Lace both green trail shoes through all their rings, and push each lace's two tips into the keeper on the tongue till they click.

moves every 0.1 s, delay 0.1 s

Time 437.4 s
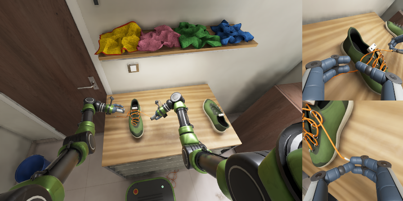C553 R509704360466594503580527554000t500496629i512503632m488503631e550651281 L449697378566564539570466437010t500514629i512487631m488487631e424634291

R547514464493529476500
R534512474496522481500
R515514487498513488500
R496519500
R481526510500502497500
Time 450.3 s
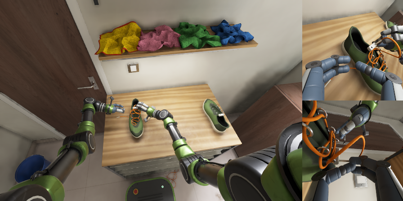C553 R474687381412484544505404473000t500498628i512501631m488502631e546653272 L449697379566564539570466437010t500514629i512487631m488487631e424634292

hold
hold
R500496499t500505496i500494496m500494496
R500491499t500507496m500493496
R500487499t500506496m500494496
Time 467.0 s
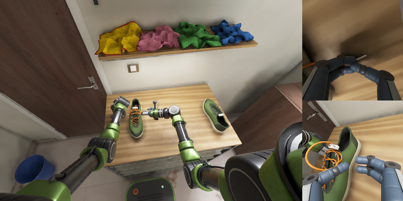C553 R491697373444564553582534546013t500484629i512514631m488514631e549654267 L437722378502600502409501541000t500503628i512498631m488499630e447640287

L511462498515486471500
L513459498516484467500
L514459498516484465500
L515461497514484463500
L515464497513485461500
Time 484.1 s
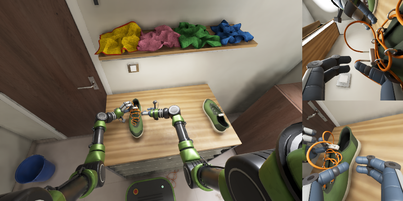C553 R491697373444564553582534546013t500484629i512514631m488514631e550654267 L466685380581482555505597524007t500513629i512489631m488488631e437651265

L500504498504499508500
L500504498504499508500
L500503498504499508500
L501503499504499507500
L502501501503500506500
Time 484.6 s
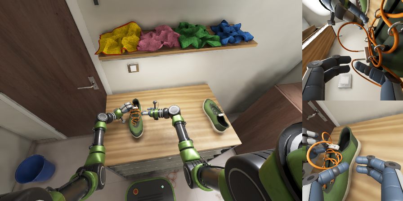C553 R491697373444564553582534546013t500484629i512514631m488514631e550654267 L466687380582488556494596529007t500513629i512489631m488488631e437651263

L504500502502500504500
L504499502
hold
hold
hold
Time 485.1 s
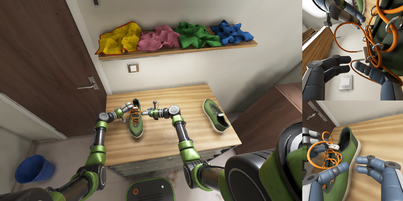C553 R491697373444564553582534546013t500484629i512514631m488514631e550654267 L467688381583490555490595531007t500513629i512489631m488488631e438651263

hold
L502499500
L502499501
L502499501
hold
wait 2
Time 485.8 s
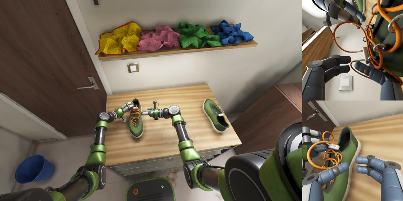C553 R491697373444564553582534546013t500484629i512514631m488514631e550654267 L468688382583490555490595531007t500513629i512489631m488488631e438651263

Lt500495500i500505500m500505500
hold
Lt500495500i500505500m500505500
Lt500495500i500505500m500505500
Lt500495500i500505500m500505500
Lt500495500i500506500m500505500
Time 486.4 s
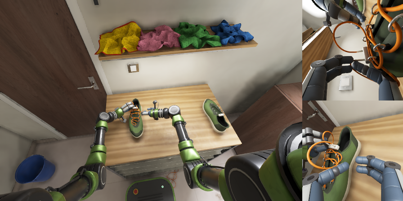C553 R491697373444564553582534546013t500484629i512514631m488514631e550654267 L468688382583490555490595531000t500507629i512493631m488494631e438651263

Lt500499500i500502499m500501500
L501500499t500495497i500505497m500504498
Lt500493495i500507495m500506496
Li500507496
Lt500494496i500507496
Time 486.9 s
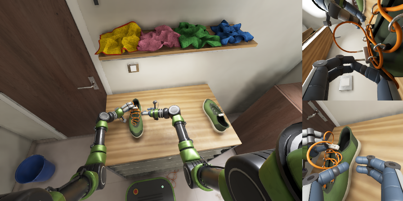C553 R491697374444564553582534546013t500484629i512514631m488514631e550654267 L468688382583490555490595531000t500503629i512495632m488497631e438651264

Lt500493495i500508495m500506496
L500500498t500492495i500509495m500507496
L499500497t500491493i500510494m500508495
L498501497t500490493m500509495
Lt500489492i500512493
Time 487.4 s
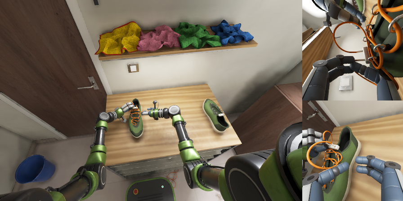C553 R491697374444564553582534546013t500484629i512514631m488514631e550654267 L467688382583490555490595531000t500503628i512495631m488498630e438651264

Lm500509494
hold
hold
hold
hold
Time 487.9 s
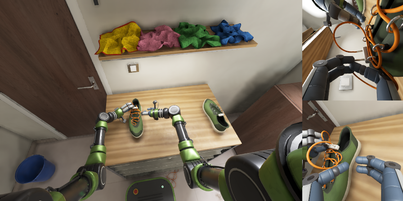C553 R491697374444564553582534546013t500484629i512514631m488514631e549654267 L467688381583490555490595531000t500502628i512495632m488498630e438651263

L500502498i500512492
L500504498
L500506498
L500507498t500490492
L500508498
L500507499
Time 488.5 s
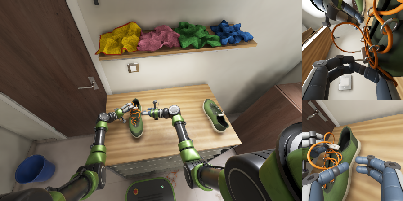C553 R491697374444564553582534546013t500484629i512514631m488514631e549654268 L467689381583490555490595531000t500501628i512495632m488498630e438651264

L500505499
hold
L500500498
L500497498t500493495i500511493m500509495
L499494499i500508495m500508496
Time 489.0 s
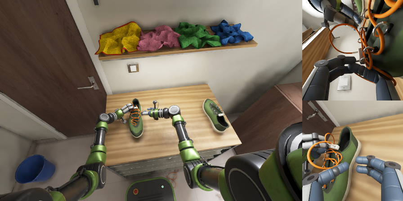C553 R491697374444564553582534546013t500484629i512514631m488514631e549654267 L467690381583490555490595531000t500499626i512499630m488498629e437651264

L499493499t500495497i500506496m500507496
Lt500498500i500503498m500504498
L500497499t500498499i500504498m500505498
Lt500498499m500505498
hold
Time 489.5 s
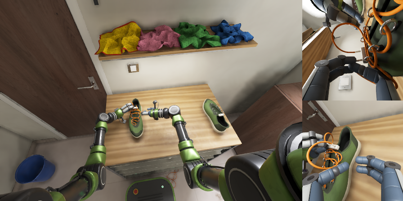C553 R491697374444564553582534546013t500484629i512514631m488514631e550655267 L467689381583490555490595531000t500500627i512499631m488498630e438651263

hold
Lt500499499i500502498m500503498
Lt500505501i500496499m500497499
Lt500513502i500489500m500490500
Lt500515503i500487500m500488500
hold
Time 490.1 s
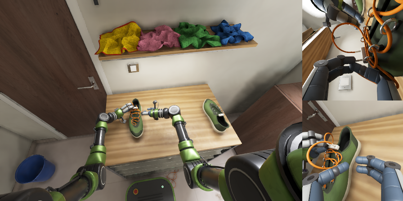C553 R491697373444564553582534546013t500484629i512514631m488514631e550654267 L467689381583490555490595531000t500504627i512496630m488495630e438651263

hold
hold
Lt500503501
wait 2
L499500498t500503501
L496500495
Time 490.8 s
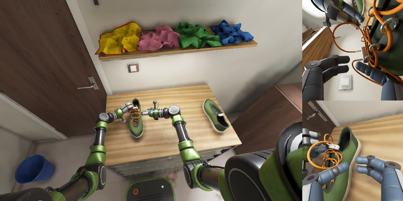C553 R491697374444564553582534546013t500484629i512514631m488514631e550654267 L467689381583490555490594531012t500515629i512486631m488485630e438651263

L489500490t500503501
L480498485t500502501
L472497480
L469496478t500499500
L474496481
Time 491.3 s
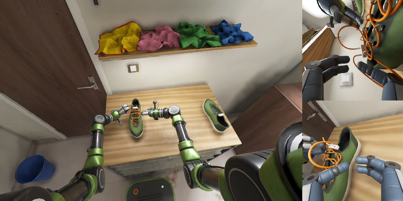C553 R491697373444564553582534546013t500484629i512514631m488514631e549654267 L460689376583491556490595531015t500518630i512486631m488485630e437652260

L484497488t500498499
L493498494
Lt500499500
hold
hold
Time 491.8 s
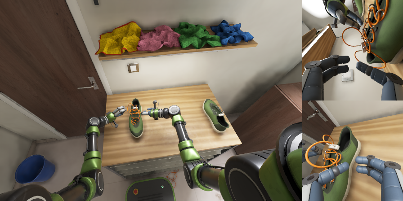C553 R491697374444564553582534546013t500484629i512514631m488514631e550654267 L455688373583490555490595531013t500516629i512486631m488485630e436653257

hold
hold
hold
hold
hold
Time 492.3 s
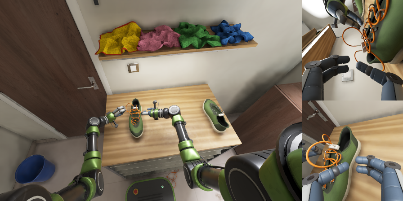C553 R491697374444564553582534546013t500484629i512514631m488514631e550654267 L455688373583490555490595531013t500515630i512486631m488485630e436653257

hold
hold
hold
R507492493 L490501492
R515484486 L481501484500500502500
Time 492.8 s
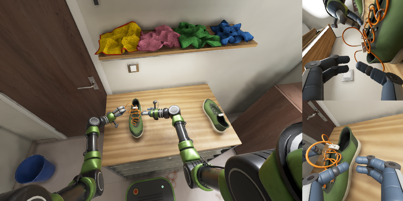C553 R491697373444564553582534546013t500484629i512514631m488514631e550654267 L455688373583490555490595531013t500515630i512486631m488485630e436653257

R526474476498501498500 L476500472497500513500
R535467467495503496500 L478496463494500525500
R544463460491506493500 L487493459492501537500
R551462456488509491500 L495490461490503544500
R554462455486510489500 L502489464489505548500
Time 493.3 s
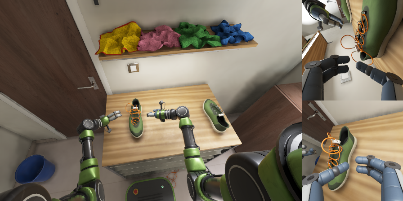C553 R503686363449569551585533540013t500484629i512514631m488514631e552656256 L447688361582517554464590526013t500515630i512486631m488485630e438655247

R555462456486511487500 L504488466488507549500
R555462456486512487500 L505489466487509549500
R555462455486513486500 L505489466485511548500
R554463455487513486500 L506489466484514547500
R551465457488512487500 L508489466482515546500
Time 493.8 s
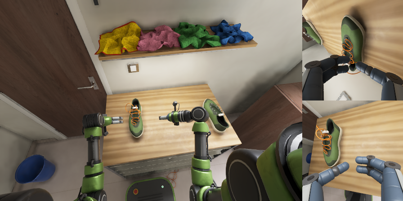C553 R526671345470585543595523521013t500484629i512515631m488514631e551656244 L448686347556574537417552520013t500515630i512486631m488485630e442656239

R543471464490510489500 L509489467481517544500
R533477472492508491500 L509490469480516541500
R521486483495505494500 L508492474482514534500
L506494479485511526500
L504496487490507516500
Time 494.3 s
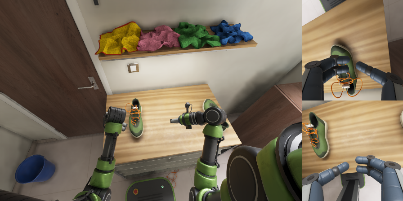C553 R540661333486592536599512507013t500484629i512515631m488514631e550656241 L450683334510599507406507532013t500515630i512486631m488485630e444656244

L502498492494504508500
hold
hold
hold
hold
hold
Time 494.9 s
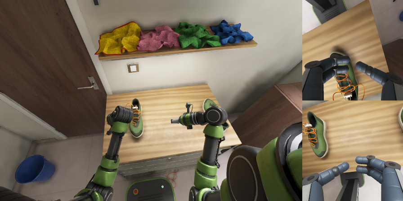C553 R541661332487593535599511506013t500484629i512515631m488514631e550656242 L450682331499600500407500537013t500515630i512486631m488485630e446655246

hold
L499501500
hold
hold
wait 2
B496500500
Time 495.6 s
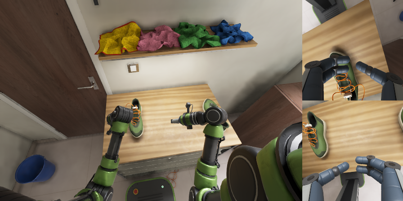C553 R541661332487593535599511506013t500484629i512515631m488514631e550656242 L450683332500600500407500537013t500515630i512486631m488485630e446655246

B485500500
B470500500
B456500500
L501496491 B447500500
B443500500
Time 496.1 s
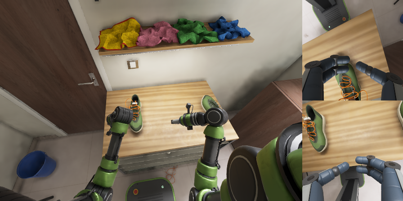C554 R541661330487593535599511506013t500484629i512515631m488514631e550655241 L450683329500600500407500537013t500515630i512486631m488485630e446655245

B445500500
B453500500
B466500500
B481500500
B494498500
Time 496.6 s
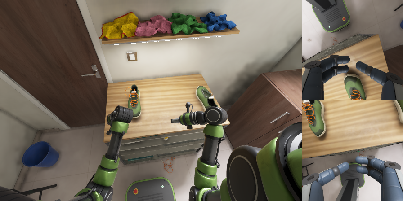C553 R541660334487593536599511507013t500484629i512515631m488514631e549656246 L450682333499600501407499537013t500515630i512486631m488485630e445655250

B500493500
B499485501
B495476501
B492467501
B490459500
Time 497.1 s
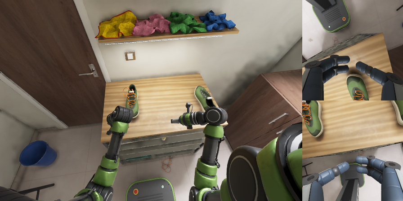C553 R542661332488593535599511506013t500484629i512515631m488514631e551655240 L451683331500600500407500537013t500515630i512486631m488485630e446655245

B489453500
B488447501
B487443502
B487439501
B487437501
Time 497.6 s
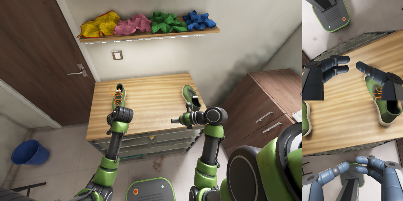C553 R541661332487593535599511506013t500484629i512515631m488514631e547656242 L450683331500600500407500537013t500515630i512486631m488485630e443655246

B486436501
B486436501
B486436501
B487438501
B487442501
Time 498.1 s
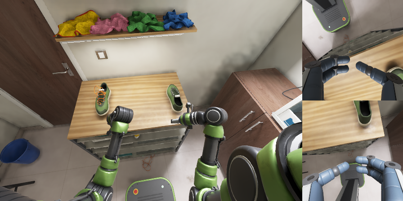C553 R541661332487593535599511507013t500484629i512515631m488514631e546656242 L450682331499600500407499537013t500515630i512486631m488485630e442655247

B489447501
B490453501
B491459501
B492466501
B494474501
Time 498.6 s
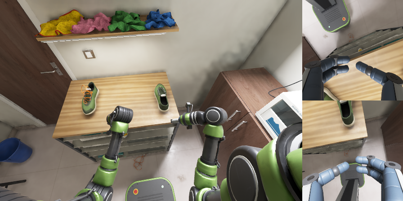C553 R540661332487593535599512506013t500484629i512515631m488514631e547656242 L449682331499600500407499537013t500515630i512486631m488485630e443655246

B496483500
B498492500
hold
hold
hold
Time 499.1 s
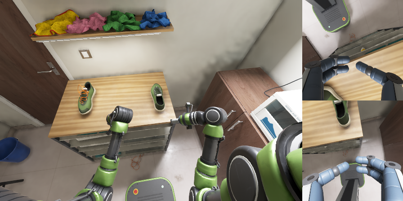C553 R540661332487593535599511507013t500484629i512515631m488514631e549656242 L449682331499600500407499537013t500515630i512486631m488485630e445655246

hold
hold
hold
R501502499 L500501499
R499505499e500505501 L499505499e500505500
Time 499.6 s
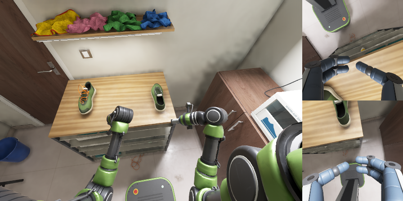C553 R541661332487593535599511507013t500484629i512515631m488514631e549656242 L450682331499600500407499537013t500515630i512486631m488485630e445655246

R498509499e500510501 L499510499e500510500
R499513499e500516501 L499514499e500516501
R500517499e500520501 L500518499e500520501
R500522499e500524501 L500522499e500524501
R500527499e500526500 L500526499e500526500
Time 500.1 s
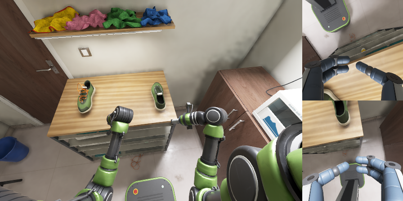C553 R541661332487593535599511506013t500484629i512515631m488514631e550655242 L450683331500600500407500537013t500515630i512486631m488485630e446654246

R500531499e500527498 L500530499e500527499
R500533499e499527497 L500533499e500527498
R500530498e500527498 L500531499e500527499
R500528498e500527499 L500528499e500527500
R500526499e500527500 L500526499e500527500
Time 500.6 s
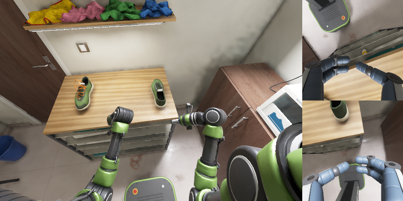C553 R541663332487593535599511506013t500484629i512515631m488514631e550654241 L450684331500600500407500537013t500515630i512486631m488485630e446654246

R500526499e500527500 L500526499e500527500
R499527499e500527500 L500527499e500527500
R499526499e500527501 L499526499e500527500
R499527499e500527500 L499527499e500527500
R500526499e500527501 L499526499e500527500
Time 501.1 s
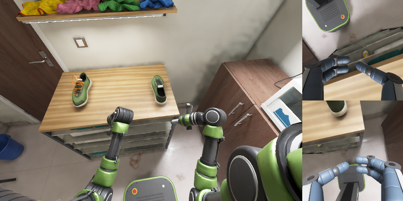C553 R541663332487593535599511506013t500484629i512515631m488514631e550654241 L450684331500600500407500537013t500515630i512486631m488485630e445654246

R500526499e500527501 L500526499e500527501
R500525499e500527501 L500525499e500527501
R500527499e500527500 L500527499e500527500
R500527499e500527500 L500527499e500527500
R500527499e500527500 L500527499e500527500
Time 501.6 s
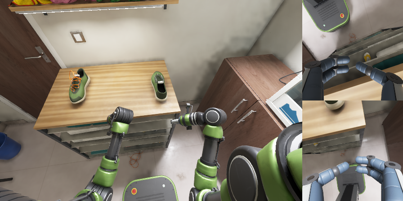C553 R541663332487593535599511506013t500484629i512515631m488514631e550654241 L450684331500600500407500537013t500515630i512486631m488485630e445654246

R500526499e500527501 L500526499e500527501
R500526499e500527501 L500526499e500527501
R500526499e500527501 L500526499e500527501
R500525499e500527501 L500525499e500527501
R500525499e500527501 L500525499e500527501
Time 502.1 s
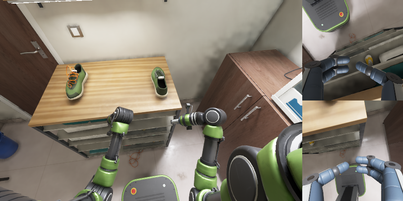C553 R541663332487593535599511506013t500484629i512515631m488514631e550654241 L450684331500600500407500537013t500515630i512486631m488485630e445654246

R500527499e500527500 L500527499e500527500
R500527499e500527500 L500527499e500527500
R500526499e500527500 L500526499e500527501
R499526499e500527500 L500526499e500527501
R499525499e500527501 L500525499e500527501
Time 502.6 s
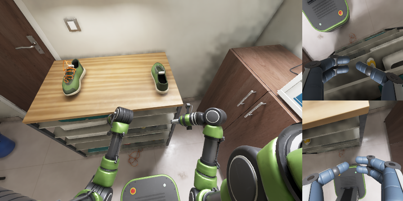C553 R541663332487593535599511506013t500484629i512515631m488514631e550654241 L450684331500600500407500537013t500515630i512486631m488485630e445654246

R500526499e500527501 L500526499e500527501
R500526499e500527501 L500526500e500527501
R500526499e500527501 L500527500e500527501
R500527499e500527500 L499527499e500527500
R500527499e500527500 L499527499e500527500
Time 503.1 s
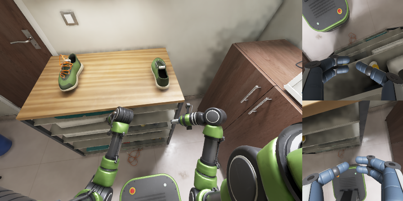C553 R541663332487593535599511506013t500484629i512515631m488514631e550654241 L450684331500600500407500537013t500515630i512486631m488485630e446654246

R500527499e500527500 L500527499e500527500
R500526499e500527501 L500526499e500527501
R500526499e500527501 L500526499e500527501
R500527499e500527500 L500526499e500527500
R500526499e500527501 L500526499e500527501
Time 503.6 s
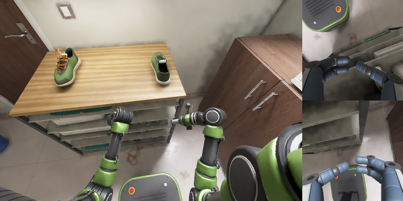C553 R541663332487593535599511506013t500484629i512515631m488514631e550654241 L450684331500600500407500537013t500515630i512486631m488485630e446654246

R500523499e501528503 L500523499e500527502
R500519499e501527505 L500519499e501526503
R500514499e501521504 L500514500e501520502
R500510499e501514502 L500510500e500513502
hold
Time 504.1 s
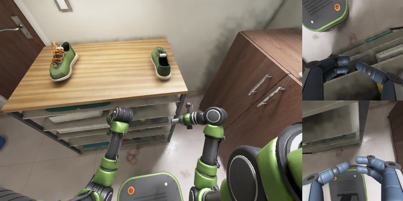C553 R541661332487593535599511507013t500484629i512515631m488514631e550655242 L450682331500600500407500537013t500515630i512486631m488485630e446655246

hold
hold
hold
R499501500 L500501499
R499503500e500503500 L500504499e500503500
R500507499e500507500 L500507499e500507500
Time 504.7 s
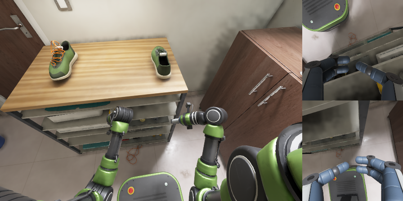C553 R541661332487593535599511506013t500484629i512515631m488514631e550656242 L450682331500600500407500537013t500515630i512486631m488485630e446655246

R500511499e500512500 L500512499e500512500
R500515499e500517501 L500516499e500517500
R500520499e500521501 L499520499e500521500
R500524499e500525500 L499524499e500525500
R500528499e500527499 L500528499e500527500
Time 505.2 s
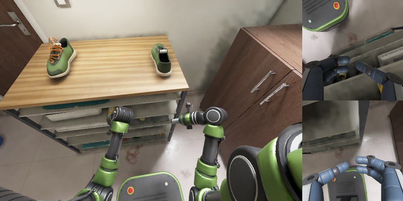C553 R541661332487593535599511507013t500484629i512515631m488514631e550655242 L450683331500600500407500537013t500515630i512486631m488485630e446654246

R500532499e499528497 L500532499e500528499
R500533500e499528497 L500533500e500528499
R500531499e500528498 L500531500e500528499
R500530499e500528499 L500529500e500528500
R500528499e500528500 L500528499e500528500
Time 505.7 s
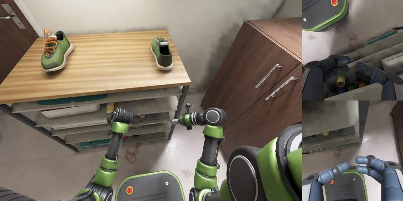C553 R541662332487593535599511506013t500484629i512515631m488514631e550654241 L450684331500600500407500537013t500515630i512486631m488485630e446654246

R500528499e500528500 L500528499e500528500
R500528500e500528500 L500528499e500528500
R499527500e500528501 L500527500e500528500
R499527499e500528500 L500527500e500528500
R500526499e500528501 L500526500e500528501
